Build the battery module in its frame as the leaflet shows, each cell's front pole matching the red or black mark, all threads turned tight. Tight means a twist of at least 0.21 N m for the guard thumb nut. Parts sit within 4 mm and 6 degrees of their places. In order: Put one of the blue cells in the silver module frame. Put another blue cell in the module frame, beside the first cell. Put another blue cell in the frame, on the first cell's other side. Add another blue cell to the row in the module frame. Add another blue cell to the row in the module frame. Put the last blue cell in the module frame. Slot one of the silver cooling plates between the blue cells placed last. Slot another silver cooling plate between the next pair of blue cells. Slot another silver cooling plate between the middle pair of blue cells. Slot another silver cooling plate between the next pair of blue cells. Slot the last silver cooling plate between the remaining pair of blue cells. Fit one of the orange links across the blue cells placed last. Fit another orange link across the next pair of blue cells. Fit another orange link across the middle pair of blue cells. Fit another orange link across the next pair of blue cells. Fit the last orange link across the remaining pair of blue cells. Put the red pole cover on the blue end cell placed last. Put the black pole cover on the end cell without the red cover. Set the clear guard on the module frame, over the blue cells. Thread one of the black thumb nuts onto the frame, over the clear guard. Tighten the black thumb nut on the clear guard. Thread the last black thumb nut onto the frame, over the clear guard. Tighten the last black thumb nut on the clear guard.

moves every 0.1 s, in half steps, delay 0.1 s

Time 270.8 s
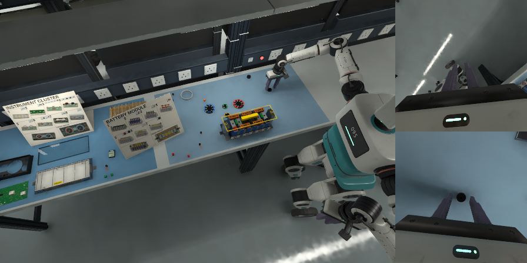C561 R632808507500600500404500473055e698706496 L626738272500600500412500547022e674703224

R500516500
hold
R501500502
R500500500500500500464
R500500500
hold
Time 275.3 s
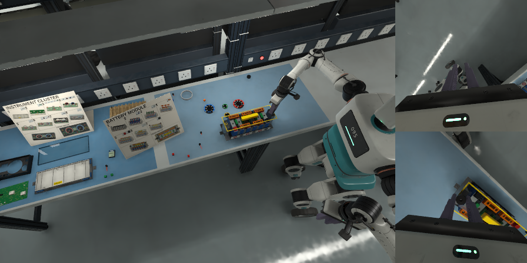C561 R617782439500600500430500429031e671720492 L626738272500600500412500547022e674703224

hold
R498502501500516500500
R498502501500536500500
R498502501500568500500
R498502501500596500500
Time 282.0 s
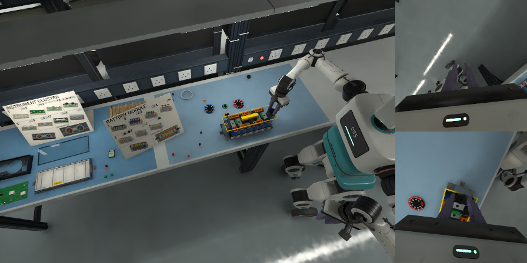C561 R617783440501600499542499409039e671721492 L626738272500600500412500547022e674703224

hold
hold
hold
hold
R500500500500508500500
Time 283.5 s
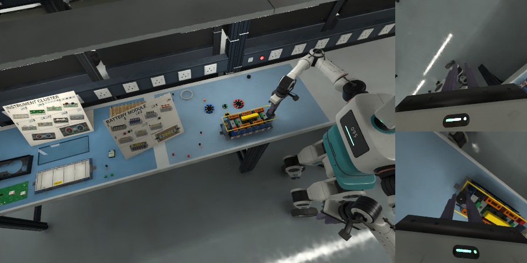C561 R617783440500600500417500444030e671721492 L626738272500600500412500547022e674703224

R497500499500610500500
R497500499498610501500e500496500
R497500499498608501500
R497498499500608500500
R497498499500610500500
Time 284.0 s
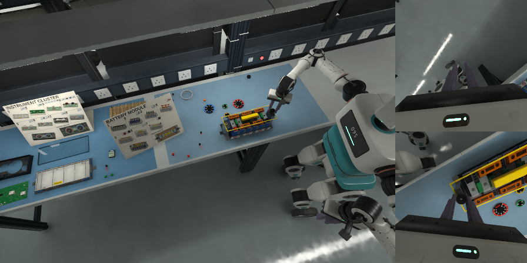C561 R617783440500600500409500542030e671721492 L626738272500600500412500547022e674703224

R497498499500610500500
R497498499500610500500
R497498499500610500500
R498498501501610502500e501492502
R496498501501610502500
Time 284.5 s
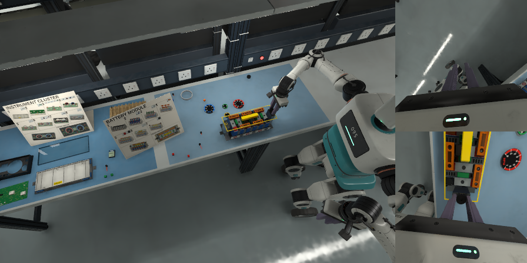C561 R617783440500600500490500599030e671722491 L626738272500600500412500547022e674703224

R496498501500610500500
R496498501501610502500
R498498501501610502500
R498498501500610500500
R498498501500610500500
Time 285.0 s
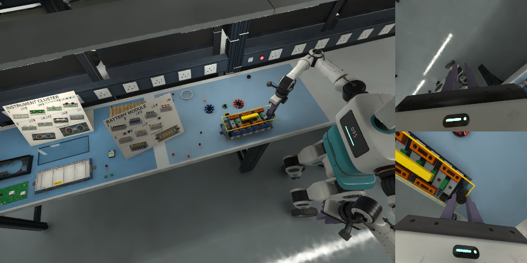C561 R617783439500600500580500560030e671721491 L626738272500600500412500547022e674703224

R498498501500610500500
R498498501500610500500
R499498503502584499500
R499498503502540499500
hold
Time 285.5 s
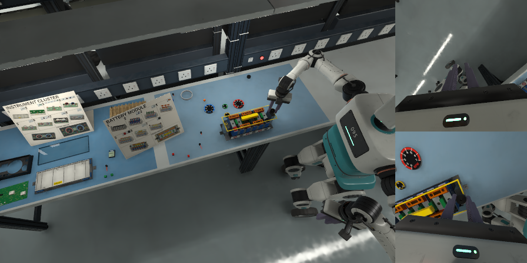C561 R617783439501600500595499468030e671722491 L626738272500600500412500547022e674703224

R499498503500502500500
hold
hold
R500500500
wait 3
R500500500500500500510
R500500500500500500509
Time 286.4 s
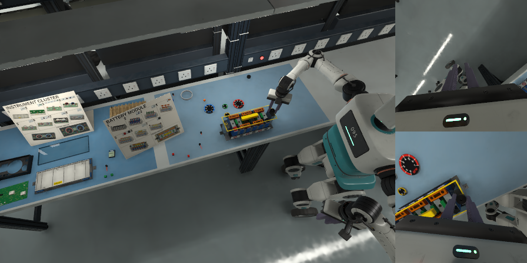C561 R617783439500600500593500463030e671722491 L626738272500600500412500547022e674703224

hold
hold
R500500500500494500500
R500500500500478500500
R498500501500456500500
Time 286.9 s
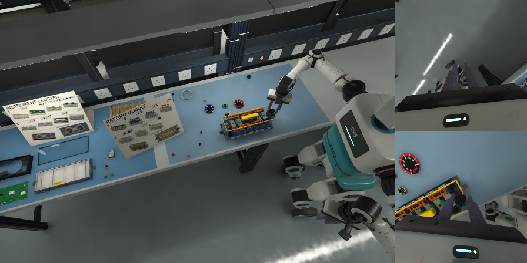C561 R617783439500600500594500467039e671722491 L626738272500600500412500547022e674703224

R498500501500424500500
R500500500500400500500
R500500500500392500500
R500500500501390502500
R500500500501390502500
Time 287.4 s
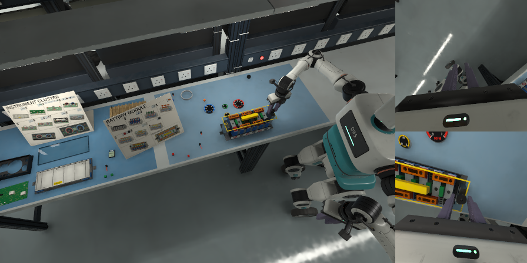C561 R617783439501600500589500546039e670722491 L626738272500600500412500547022e674703224

R501500502500390500500
R500500500500392500500
R500500500500392500500
R500500500500390500500
R500500500500390500500e501490502
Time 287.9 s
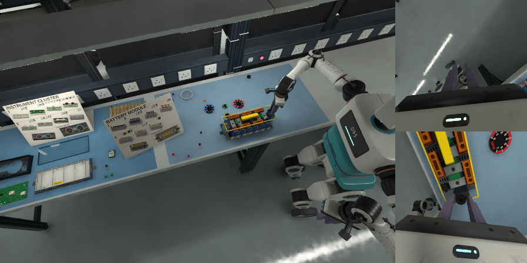C561 R617783440500600500506500600039e671722491 L626738272500600500412500547022e674703224

R500500500500390500500
R500500500500390500500
R500500500500390500500
R500500500500392500500
R500500500500392500500
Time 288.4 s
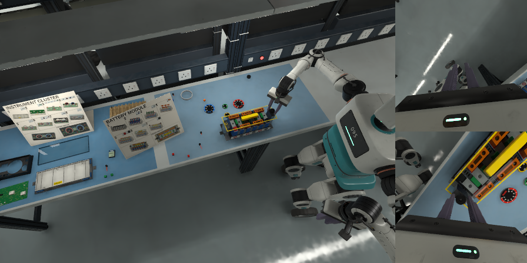C561 R617783440499600500417499556039e671721491 L626738272500600500412500547022e674703224

R500500500500390500500
R500500500500390500500
R500500500500390500500
R500500500500390500500
R500500500500392500500
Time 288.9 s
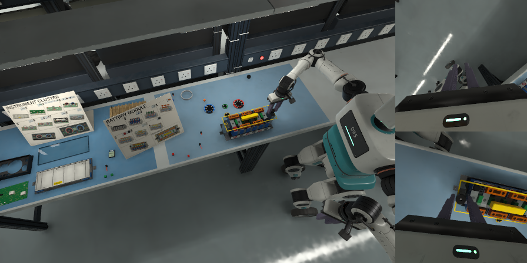C561 R617783439499600500409499458039e671721492 L626738272500600500412500547022e674703224

R500500500500392500500
R500500500502390499500
R500500500502390499500e496494499
R500500500500390500500
R500500500500390500500
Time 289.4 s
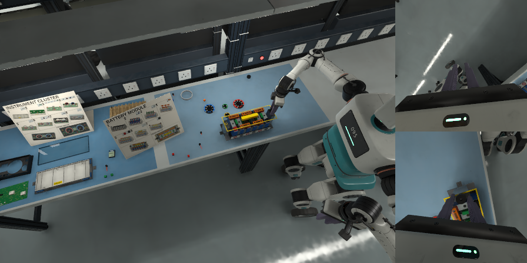C561 R617783439500600500490500401039e671721492 L626738272500600500412500547022e674703224

R502500499500408500500
R500500500500450500500
hold
hold
R500500500500500500480
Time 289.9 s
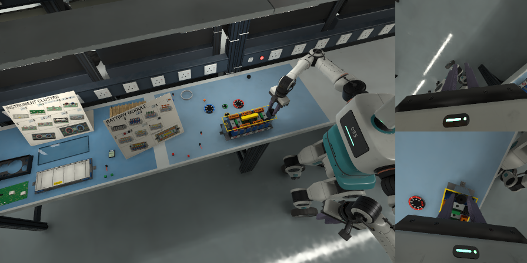C561 R617783440500600500542500409039e671721492 L626738272500600500412500547022e674703224

hold
hold
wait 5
R500500500500506500500
R500500500500522500500
R500500500500544500500
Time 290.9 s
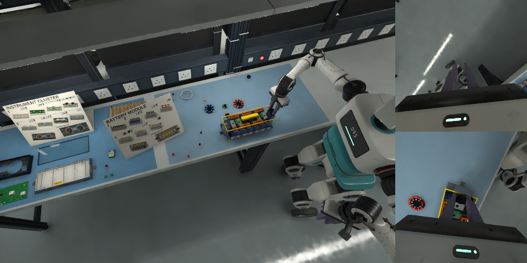C561 R617783439500600499540499409031e671721492 L626738272500600500412500547022e674703224

R500500500500576500500
R500500500500598500500
R500500500500608500500
R500500500500610500500
R500500500500610500500
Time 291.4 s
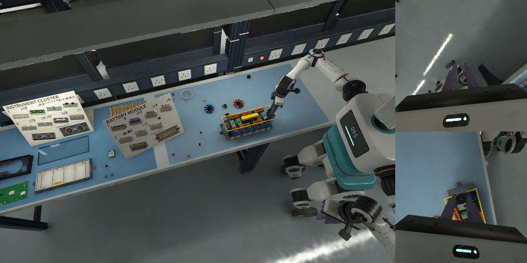C561 R617783440500600500469500405031e671721492 L626738272500600500412500547022e674703224

R499500498500610500500
R499500498500610500500e498496501
R499500498500608500500
R499500498500608500500
R499500498500610500500
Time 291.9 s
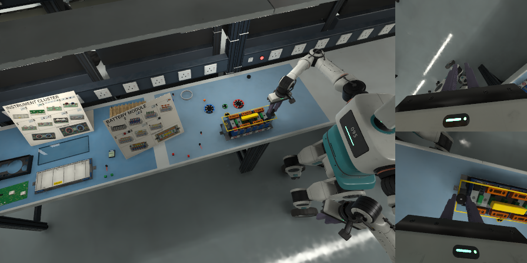C561 R617783440500600500403500478031e671721492 L626738272500600500412500547022e674704224

R497500499498610501500
R497500499498610501500
R497498499500610500500
R497498499500610500500
R497498499500610500500
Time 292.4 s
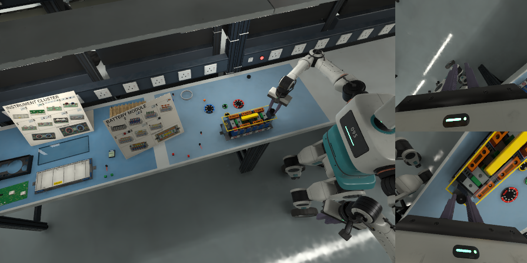C561 R617783440500600500431500572031e671722491 L626738272500600500412500547022e674704224

R496498499501610502500
R496498499501610502500e501494502
R496498499501610502500
R496498501501610502500
R496498501501610502500
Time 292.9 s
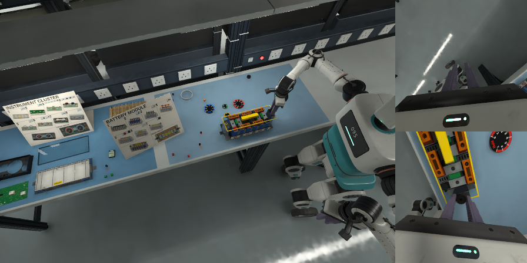C561 R617783439501600500527499596031e670722491 L626738272500600500412500547022e674703224

R496498501501610502500
R496498501501610502500
R496498501500610500500
R496498501500610500500
R499498503502610499500
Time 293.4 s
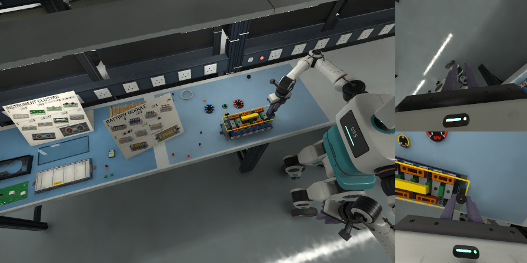C561 R617783439501600500596500526031e671722491 L626738272500600500412500547022e674703224

R499498503502592499500
R499498503502550499500
R499498503502516499500
hold
hold
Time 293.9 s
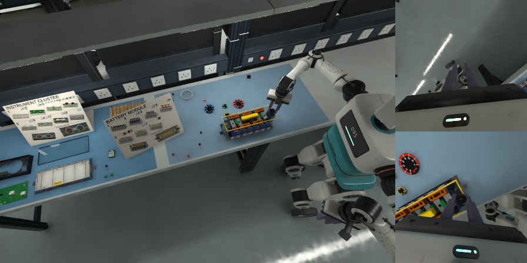C561 R617783439500600500593499464031e671723491 L626738272500600500412500547022e674703224

R499498503500500500510
R499498503500500500508
hold
hold
hold
hold
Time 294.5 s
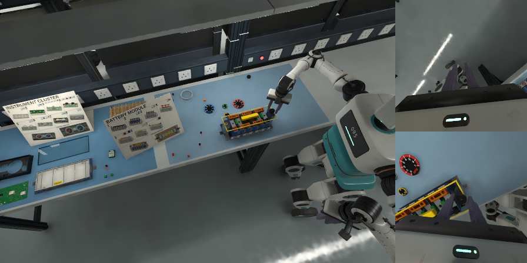C561 R617783440500600500593500463039e671723491 L626738272500600500412500547022e674703224

R501500497500492500500
R500502500500478500500
R500502500500456500500
R500502500500426500500
R500500500500402500500e498492501
